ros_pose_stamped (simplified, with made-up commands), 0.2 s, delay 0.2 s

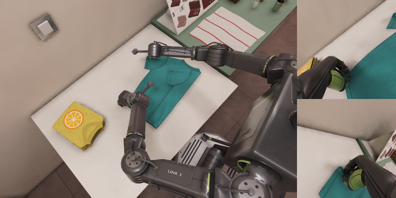R 665 -233 13, 0 1 -100, 58 -82 -1, 6, tips 17 41 120, 21 61 123, 4 63 124, -13 63 122, -28 65 109. L 599 78 13, 0 0 -100, -100 4 0, 5, tips 16 -41 120, 21 -60 124, 4 -62 124, -12 -61 122, -28 -63 109. Base. Camera 249 331 942, 27 -32 -91, -82 -57 -4
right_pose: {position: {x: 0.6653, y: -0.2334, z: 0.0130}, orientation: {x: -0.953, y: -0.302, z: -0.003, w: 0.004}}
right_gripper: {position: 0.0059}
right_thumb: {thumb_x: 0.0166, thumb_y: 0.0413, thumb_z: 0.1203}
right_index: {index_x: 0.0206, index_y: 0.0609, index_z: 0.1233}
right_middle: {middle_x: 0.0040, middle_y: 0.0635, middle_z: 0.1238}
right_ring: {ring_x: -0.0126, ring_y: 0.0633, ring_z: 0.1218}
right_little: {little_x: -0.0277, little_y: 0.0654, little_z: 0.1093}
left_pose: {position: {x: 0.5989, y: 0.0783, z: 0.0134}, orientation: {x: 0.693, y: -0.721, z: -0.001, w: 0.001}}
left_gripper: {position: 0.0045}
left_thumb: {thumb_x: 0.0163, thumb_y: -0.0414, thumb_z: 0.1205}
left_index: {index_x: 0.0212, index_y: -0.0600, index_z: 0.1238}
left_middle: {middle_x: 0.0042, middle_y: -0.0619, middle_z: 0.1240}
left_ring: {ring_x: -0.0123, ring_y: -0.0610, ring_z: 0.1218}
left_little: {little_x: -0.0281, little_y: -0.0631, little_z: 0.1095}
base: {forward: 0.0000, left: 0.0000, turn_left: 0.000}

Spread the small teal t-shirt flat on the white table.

right_pose: {position: {x: 0.6654, y: -0.2326, z: 0.0130}, orientation: {x: -0.953, y: -0.302, z: -0.003, w: 0.004}}
right_gripper: {position: 0.0001}
right_thumb: {thumb_x: 0.0159, thumb_y: 0.0428, thumb_z: 0.1214}
right_index: {index_x: 0.0206, index_y: 0.0572, index_z: 0.1239}
right_middle: {middle_x: 0.0040, middle_y: 0.0594, middle_z: 0.1241}
right_ring: {ring_x: -0.0126, ring_y: 0.0576, ring_z: 0.1218}
right_little: {little_x: -0.0278, little_y: 0.0595, little_z: 0.1093}
left_pose: {position: {x: 0.5976, y: 0.0788, z: 0.0122}, orientation: {x: 0.693, y: -0.721, z: -0.002, w: 0.002}}
left_gripper: {position: 0.0039}
left_thumb: {thumb_x: 0.0156, thumb_y: -0.0389, thumb_z: 0.1222}
left_index: {index_x: 0.0203, index_y: -0.0582, index_z: 0.1242}
left_middle: {middle_x: 0.0042, middle_y: -0.0600, middle_z: 0.1239}
left_ring: {ring_x: -0.0123, ring_y: -0.0567, ring_z: 0.1218}
left_little: {little_x: -0.0274, little_y: -0.0587, little_z: 0.1095}
base: {forward: -0.0001, left: 0.0000, turn_left: 0.000}
